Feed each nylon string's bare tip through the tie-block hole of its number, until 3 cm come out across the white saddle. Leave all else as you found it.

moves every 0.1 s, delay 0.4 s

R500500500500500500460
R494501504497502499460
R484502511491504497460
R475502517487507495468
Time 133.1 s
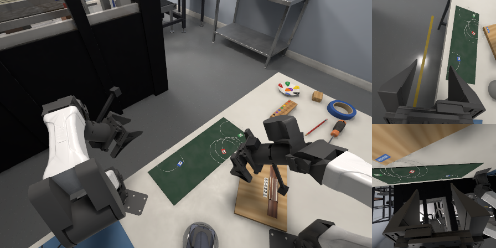C550 R540637324439569539446500416075 L454623349547578543563504423075

R470503520486508494500
R467505520486508493500
R466508519486509492500
R465509518486509491500
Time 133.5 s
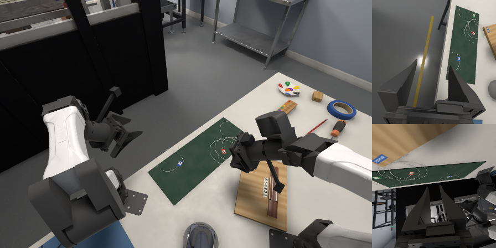C550 R537638326442573536444495418015 L454623349547578543563504423075

R464510516487509490500
R465512514488509489500
R465513511488510488500
R466514509489510488500
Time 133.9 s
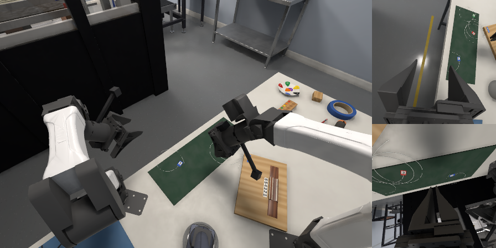C550 R524640334453584528434487426010 L454623349547578543563504423075

R466514507490510487500
R468515504491509487500
R469516502492509486500
R475517499494508487500
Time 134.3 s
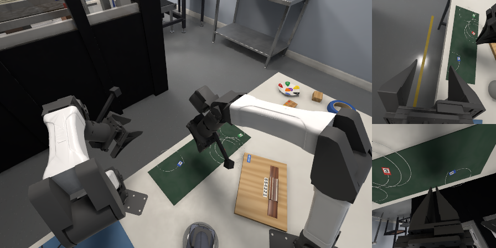C550 R510643340468593519423486438010 L454623349547578543563504423075

R481518497495507489500
R490515496496505492500
R497510497498502495500
hold
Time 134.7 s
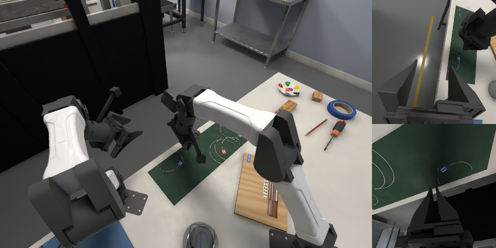C550 R497647343486598512414494449010 L454623349547578543563504423075

hold
R499505499
R499508499
R500513500499499500500
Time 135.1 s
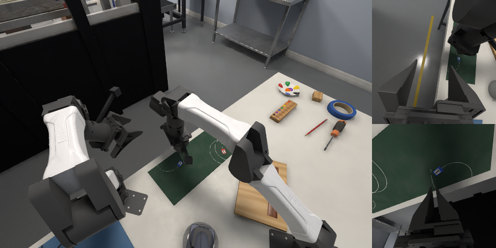C550 R493651342494599509412499453010 L454623349547578543563504423075

R501519500498499499500
R501518500498499498500
R500509502500499500500
R499505503
R500505502500500501500
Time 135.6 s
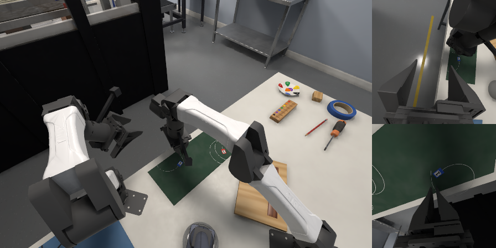C550 R494655342495600508412499453010 L454623349547578543563504423075

R501504501
R501504501500500500503
R501504501500500500503
R501504501500500500497
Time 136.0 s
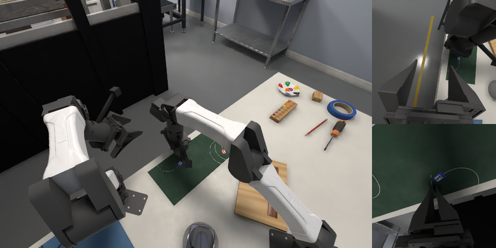C550 R494658343495600508412499452010 L454623349547578543563504423075

hold
hold
hold
hold
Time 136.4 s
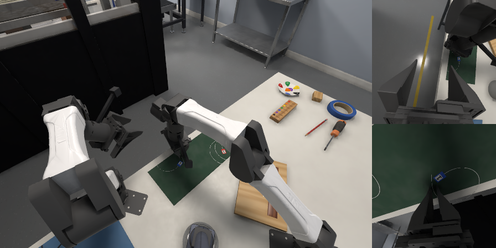C550 R494658343495600508412499452013 L454623349547578543563504423075

hold
R502504501500500499497
hold
hold
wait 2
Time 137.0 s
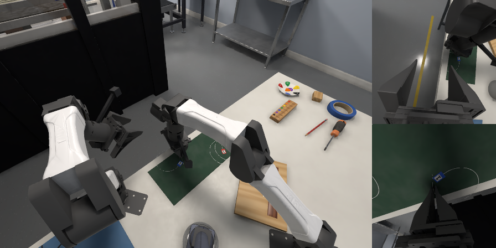C550 R493658343494599508412499452000 L454623349547578543563504423075

hold
R502501501499501499500
R502499502499502498500
R501497502
R501497502
R500498503501501500500
R497499505502501501500
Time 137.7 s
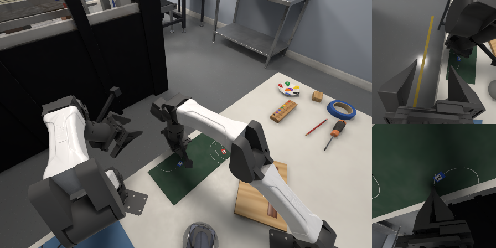C550 R494658342495600508412499453000 L454623349547578543563504423075

R498500505
hold
hold
hold
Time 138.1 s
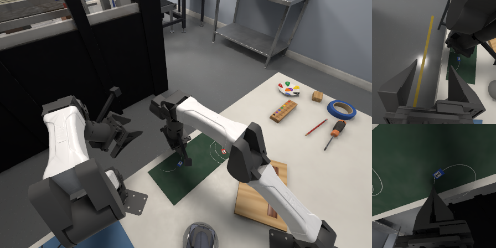C550 R493655343495599509412499453000 L454623349547578543563504423075

R508498497500496500500 L504504498500507504500
R517493493500491501500 L509509496500513507500
R526488485499486501500 L511510495500517510500
R529483483501484502500 L511511496500518511500
R531484481501483502500 L510510496501518511500
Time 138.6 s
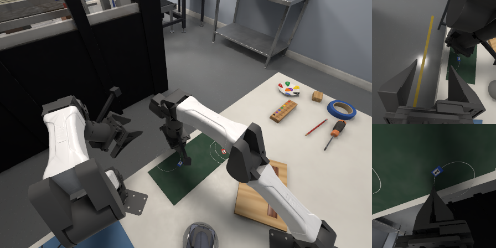C550 R492654344494599510412499453000 L454623349547578543563504423075

R533488481501482502500 L509509497502518511500
R534492481501482502500 L509509497503518511500
R534494479500482502500 L509508497503519511500
R534495479500482502500 L508508497504518511500
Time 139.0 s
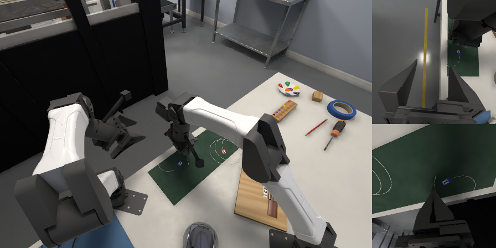C550 R501653339492599507421498439000 L458627347546583533547509412075

R534496479501482502500 L508508498504518510500
R534497479501482501500 L509508498504518510500
R532497480501483501500 L509508498504518510500
R533498481501482502500 L509507498505519510500
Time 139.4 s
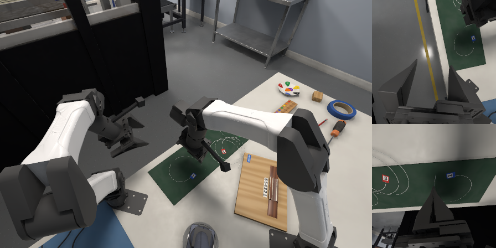C550 R514650331489599506438498422000 L462631346541588524523516404075

R534500481500482502500 L509507499505519510500
R534501480500482502500 L511506499506518509500
R533503480501482501500 L512506499506518509500
R532504481501482501500 L511506499507518509500
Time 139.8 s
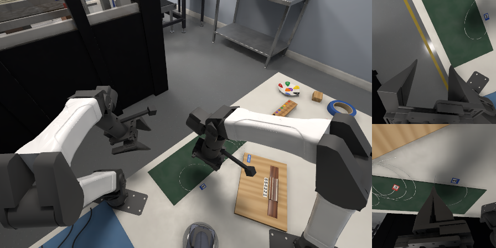C550 R527650323487599503458498409000 L466634344535592519498521402075

R532505482500483501500 L511507499507519509500
R529505484500488502500 L512505498507518508500
R526506487500493501500 L513505498507518508500
R520506490500497501500 L513504498508518508500
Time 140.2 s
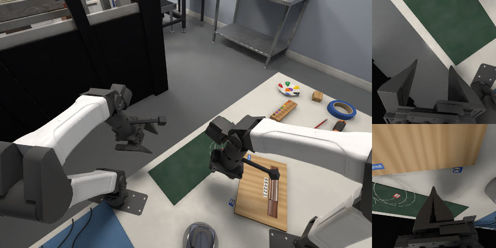C550 R540650315486599500482498402000 L470637343528594517473525407075

R515506493 L513504499508518507500
R508504496 L514503498508518507500
L516502497508518506500
L517502497509518506500
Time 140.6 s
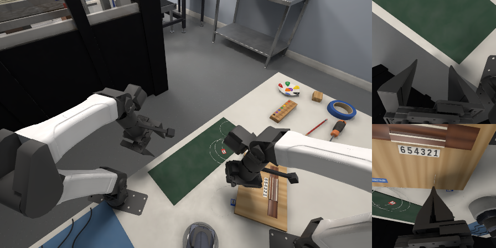C550 R552652309485599498499498400000 L475640341522596519449528419075

L517502497509518506500
L518502496509518506500
L519501496510518505500
L519500495510518504500
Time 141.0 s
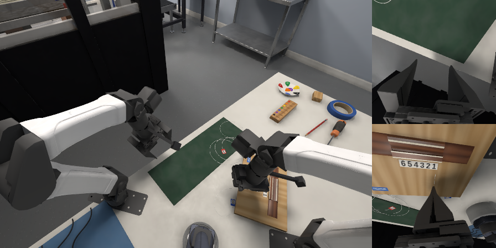C550 R556654308485599497499497400000 L480642340517596523428529436075

L519500493510518504500
L518501492510518504500
L519501491510518504500
R500500500 L519501489510518503500
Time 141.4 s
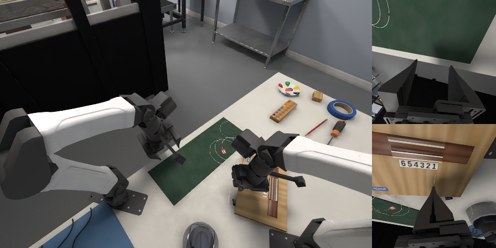C550 R556654308485599497499497400000 L487644337516594530414528458075

L519501487510517503500
L520500486511517503500
L519501484511517503500
L519501482511518502500
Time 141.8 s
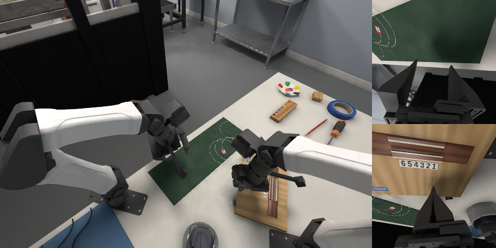C550 R556654308485599497499497400000 L494644334519591538405527483075

L519500481511518502500
L515501481509516502500
L512501483508513502500
L507501490506508501500
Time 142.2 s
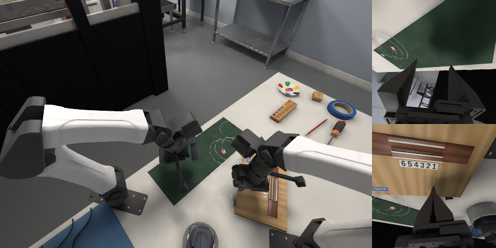C550 R556654308485599497499497400000 L501644328525586545403524508075

hold
L501502499
L500502500
L500501499500501500500
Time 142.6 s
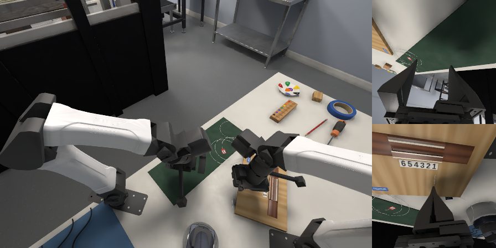C550 R556654308485599497499497400000 L508644321534581549407520531075

L501500493500505499500
L503498484499509499500
L503497480499510498500
L503497480499510498500
L501498487
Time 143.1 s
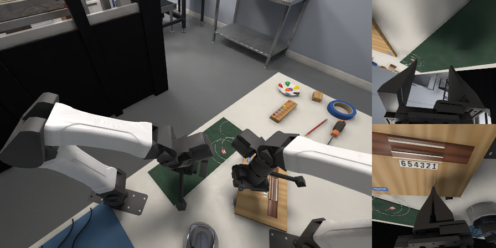C550 R556654308485599497499497400000 L508644320535580549408519535075

hold
L499501497
hold
R501500499
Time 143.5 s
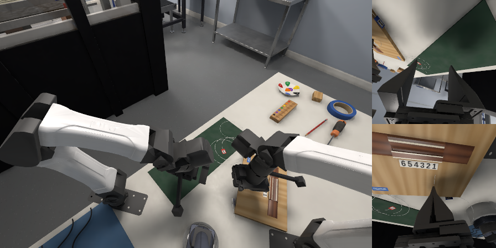C550 R556654308485599497499497400000 L510643314542579545413521545075

R504502499501500502500
R508504498502501503500
R510505498502502504500
R509505499503502504500
R506504499502501503500
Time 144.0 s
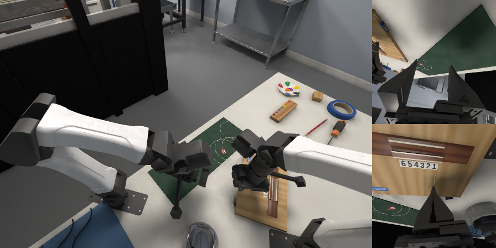C550 R556654308485599498499497400000 L510642313543579544414521546075

R504503499
hold
hold
hold
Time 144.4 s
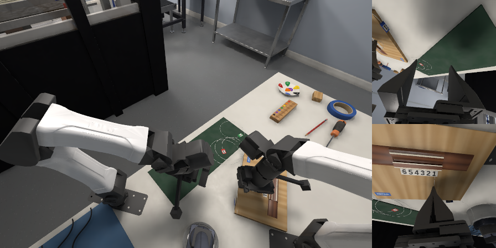C550 R559655307482598501497500400000 L510642313543579544414521546075

hold
hold
hold
hold
